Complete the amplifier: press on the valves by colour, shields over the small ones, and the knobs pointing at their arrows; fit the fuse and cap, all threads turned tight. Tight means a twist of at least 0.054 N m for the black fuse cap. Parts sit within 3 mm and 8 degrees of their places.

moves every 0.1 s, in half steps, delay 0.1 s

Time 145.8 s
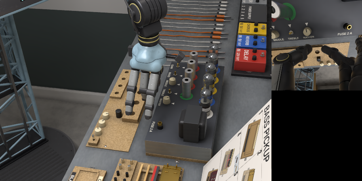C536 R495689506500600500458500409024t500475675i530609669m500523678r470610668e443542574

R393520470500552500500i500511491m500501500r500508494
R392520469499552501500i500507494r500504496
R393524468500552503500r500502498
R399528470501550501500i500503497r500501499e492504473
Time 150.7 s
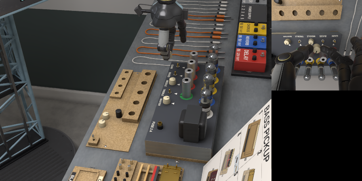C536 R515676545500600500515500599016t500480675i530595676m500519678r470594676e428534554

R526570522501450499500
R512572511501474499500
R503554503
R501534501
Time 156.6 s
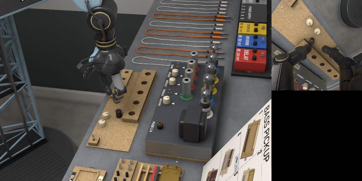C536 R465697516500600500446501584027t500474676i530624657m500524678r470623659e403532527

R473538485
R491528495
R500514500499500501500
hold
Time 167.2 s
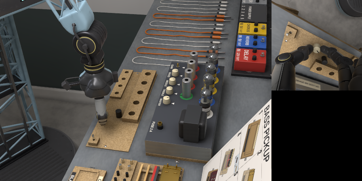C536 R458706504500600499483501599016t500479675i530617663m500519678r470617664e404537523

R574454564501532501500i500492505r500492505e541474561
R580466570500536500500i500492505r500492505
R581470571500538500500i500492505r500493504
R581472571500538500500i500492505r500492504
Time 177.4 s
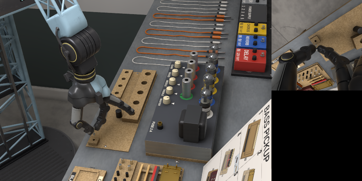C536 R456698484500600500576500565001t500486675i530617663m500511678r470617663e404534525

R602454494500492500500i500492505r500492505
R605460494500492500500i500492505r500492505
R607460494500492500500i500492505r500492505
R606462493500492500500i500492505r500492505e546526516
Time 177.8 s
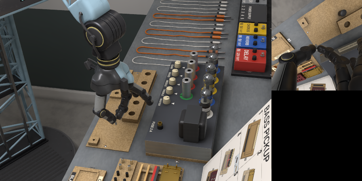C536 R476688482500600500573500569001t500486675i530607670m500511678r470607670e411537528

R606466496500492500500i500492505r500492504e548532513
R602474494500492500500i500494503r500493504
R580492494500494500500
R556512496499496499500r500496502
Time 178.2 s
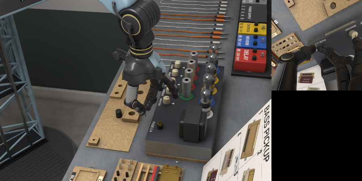C536 R497682481500600501569500573001t500486675i530598675m500511678r470598675e420545529

R528522499499498499500i500498501r500498501
R510522501499498499500
hold
hold
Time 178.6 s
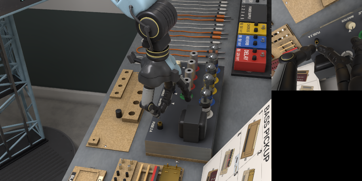C536 R503686481500600500567500574001t500486675i530596676m500511678r470596676e423549529

R499500499
hold
hold
hold
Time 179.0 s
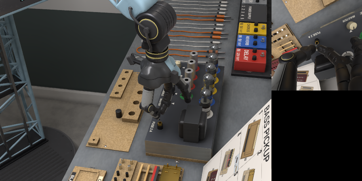C536 R503686481500600500567500574001t500486675i530596676m500511678r470596676e423549529

R500500503
R502502504
R503504503
R503506503
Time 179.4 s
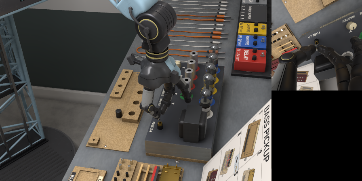C536 R503686481500600500567500574001t500486675i530596676m500511678r470596676e423549529

R501508501
R500508500
R500510500
R500510500
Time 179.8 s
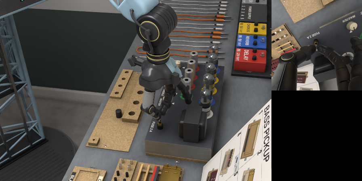C536 R503688481500600500567500574001t500486675i530596676m500511678r470596676e424550529

R499510501
R499510499
R499510499
R500510500
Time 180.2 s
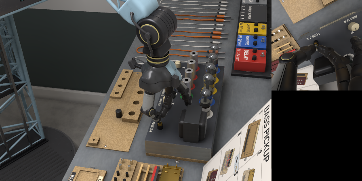C536 R503690481500600500567500574001t500486675i530596676m500511678r470596676e425552528

R500508500
R499510501
R499510499
R500510500
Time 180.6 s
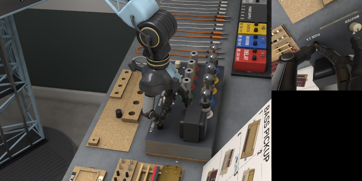C536 R503692481500600500567500574001t500486675i530596676m500511678r470596676e425552528

R500508500
hold
hold
hold
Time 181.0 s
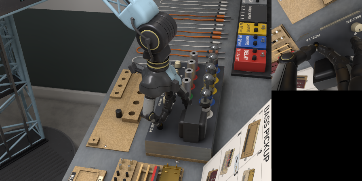C536 R503694481500600500567500574001t500486675i530596676m500511678r470596676e425553528

Rt500505498m500492496r500499500
R500502500t500502499m500497499r500499500
Rt500499500m500501500r500501500
Rr500501500
Rt500499500m500501500
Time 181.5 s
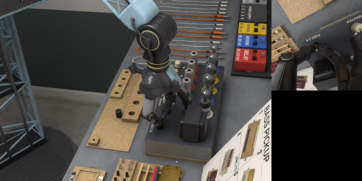C536 R503694481500600500567500574004t500485675i530596676m500512678r470596676e425554528

Rt500499500m500501500
Rt500497500m500503500
Rt500493500i500510495m500507500r500509495
Rt500493500i500517490r500516491
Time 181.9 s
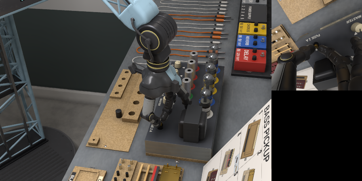C536 R503694481500600500567500574010t500482676i530598675m500515678r470597676e425554528

Rt500496500i500517490r500520487
Ri500515490r500518487
Ri500513490m500501500r500513490
R499496501i500509492r500508493
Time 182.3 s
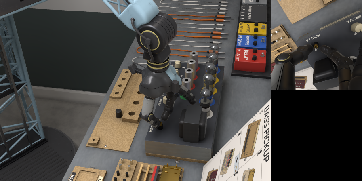C536 R503694481500600500567500574018t500478676i530617664m500519678r470618662e425554528

R499482501r500504496
R497468503t500498500i500505496m500502500
R482466516500494500500t500496500i500503497m500505500r500502499
R464474535500486500500t500496500
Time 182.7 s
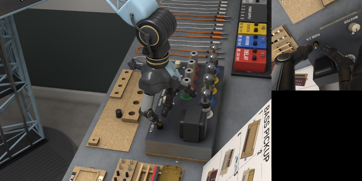C536 R502689483500600500566500575022t500476676i530620661m500522678r470625657e423549529

R441492557500478500500i500505496
R428506570500474500500i500503497
R419518577501472501500
R419520577501472501500i500505496
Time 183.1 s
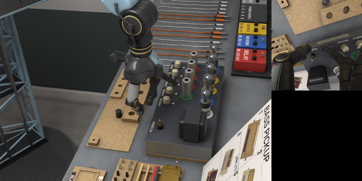C536 R490689494500600499555500584028t500474676i530619662m500525678r470625657e418541531

R420526579501472501500
R423530576501472501500
R437540561501476501500i500505496
R453544544501484501500
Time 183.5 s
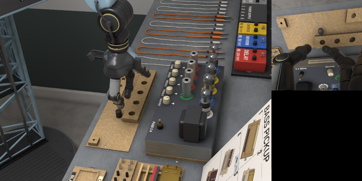C536 R473696511500600499535500594028t500474676i530623659m500525678r470625657e412532535

R475540523500492500500i500502498
R492528509
R499516501
hold
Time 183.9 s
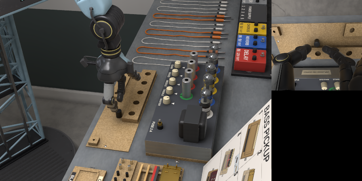C536 R470702514500600499532501595028t500474676i530625657m500525678r470625657e415535535

hold
hold
R500512500
R500528500
R500538500
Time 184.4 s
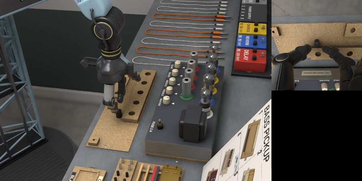C536 R470704514500600499532500595028t500474676i530625657m500525678r470625657e416537534

R500536500t500501500m500498500
R499524501t500505500m500494500
R500510500t500508500m500491500
Rt500510500m500495500
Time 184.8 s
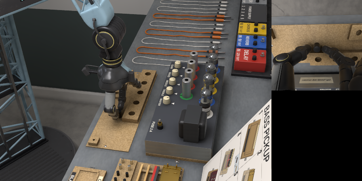C536 R470710514500600500532500595025t500475676i530625657m500523678r470625657e418540533

Rt500505500m500494500
Rt500501499i500499501m500495498
Rt500502498i500495504m500489496r500497503
R500488500500498500500t500506497i500493506m500486494r500492507
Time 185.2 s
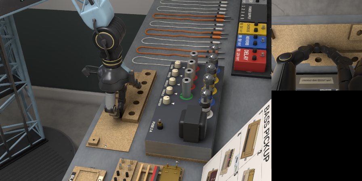C536 R470710514500600499532500595016t500480676i530625657m500519679r470625657e418540533

R504472496500494500500i500493506m500488495r500491508
R519454480500480500500t500509497i500492506m500488496r500491507
R536444462500464500500i500492506r500491506e468488481
R549442448501448501500t500508497i500492506r500493505e468500470
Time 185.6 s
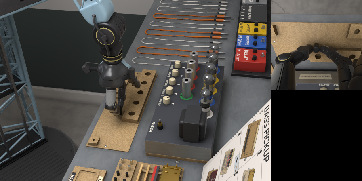C536 R473704511500600499522501597015t500479676i530615665m500517678r470614666e414537531

R558446442501440501500i500492505r500492505
R563448436500436500500i500492505r500492505
R565450435501434499500i500493504
R565452435501434499500i500493504m500487495r500495503
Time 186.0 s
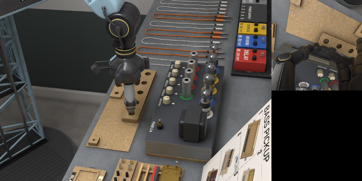C536 R484692499500600500479500598015t500480675i530606671m500518678r470605672e409541522

R565456435500434500500
R563462436499436499500i500495502r500497501
R558470442499440499500
R544490456499454499500i500497501r500498501
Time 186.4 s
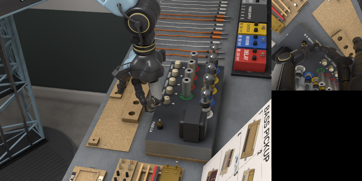C536 R496684488499600500442500581015t500480675i530599674m500518678r470601674e408548516

R530510471499470499500i500497501r500496501
R515522487499486499500
R504520496
R499512501r500499501
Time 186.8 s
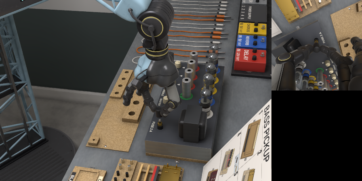C536 R503685481500600500424500565015t500480675i530595676m500518678r470596676e410556512

hold
R500500500
hold
R500500500
R501504501
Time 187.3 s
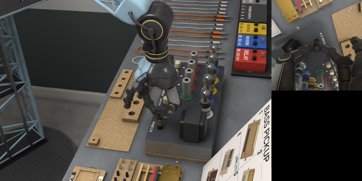C536 R503686481500600499424500565015t500480675i530595676m500518678r470595676e410556512

R500506503
R499508501
R500508500
R500510500
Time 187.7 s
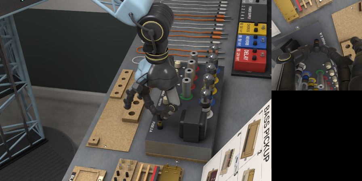C536 R503687481500600499424500565015t500480675i530595676m500518678r470595676e410557512

R500510500
R500510500
R500510500
R500510500
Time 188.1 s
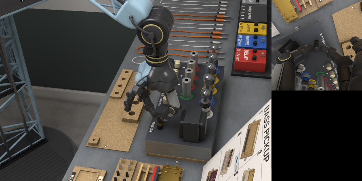C536 R503689481500600499424500565015t500480675i530595676m500518678r470595676e411558511

R500510500
R500510500
R500510500
hold
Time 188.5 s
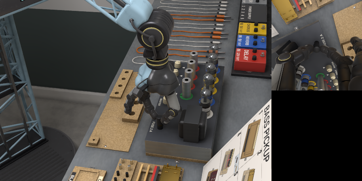C536 R503692481500600499424500565015t500480675i530595676m500518678r470595676e412560511

R500500500
hold
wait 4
R500500500500506500500
R500500500500538500500t500510496m500483493
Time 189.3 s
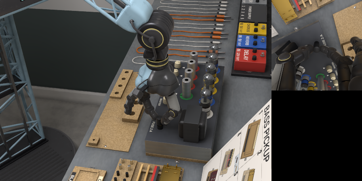C536 R503692481500600499425500566015t500480675i530595676m500517678r470595676e412560511

R500500500500572500500t500511496m500482492
R499500501500594500500
R500500500500598500500m500482493
R500500500500600500500
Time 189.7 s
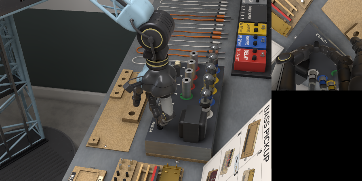C536 R503692481500600500475500597014t500480675i530595676m500517678r470595676e416556516

R500500500500600500500
R500500500500600500500t500507498m500489496
R499500499500600500500t500501500m500498500
R499500499500592500500t500499500m500501500
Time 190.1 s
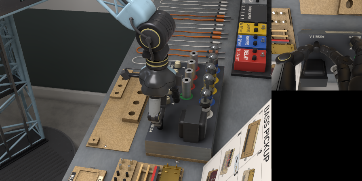C536 R503692481500600500544500590015t500479676i530595676m500518678r470595676e421554523

R499500499499558501500
R499500499499512501500t500499499m500500499
R500500500500458500500t500499500m500500499
R500500500500420500500t500496500m500503500
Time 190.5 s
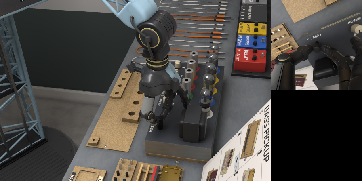C536 R503692481500600500562500578018t500478675i530595676m500520678r470595676e423553525

R499500499500402500500m500503500
R500500500500398500500
R500500500500400500500t500499500i500512494m500502500r500512493
R500500500500400500500i500517491r500517491
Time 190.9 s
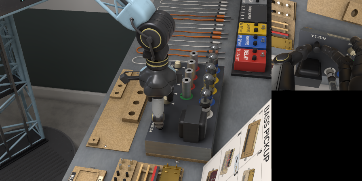C536 R503692481500600499489501599025t500475676i530598675m500523678r470597675e417556517

R500500500501400499500t500503500i500527482m500496500r500528482
R500500500500402500500t500504500m500495500
R500498500500416500500t500504500m500495500
R500498503500452500500t500504500m500496500
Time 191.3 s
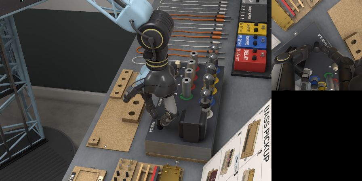C536 R503692481500600499434500575019t500477676i530622659m500520678r470622659e413559512

R500500500500498500500t500501500i500501499m500497499
R500500500500550500500t500505498i500496503m500491496r500499501
R500500500500584500500t500509496i500493506m500485493r500495505
R500500500500600500500t500510496i500492506m500483493r500491507
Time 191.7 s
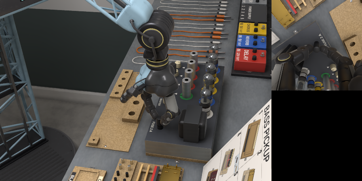C536 R503692481500600500448500585015t500479675i530621660m500517677r470622660e413558513

R500498500500602500500t500510496i500492506r500492507
R500498500500600500500i500492506r500492506
R500498500500598500500t500509497i500493505m500485495r500493505
R500498500500600500500t500504499i500499500m500493498r500499500
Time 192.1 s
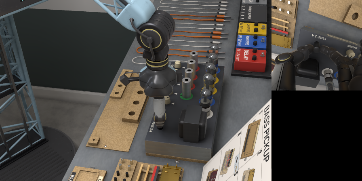C536 R503692481500600500509500600015t500480675i530612666m500517677r470612667e417556518

R499498499500600500500t500499500i500505496m500501500r500505497
R500498500500578500500i500506496
R500500500499540501500t500499500
R499500499499490501500t500499500m500500499
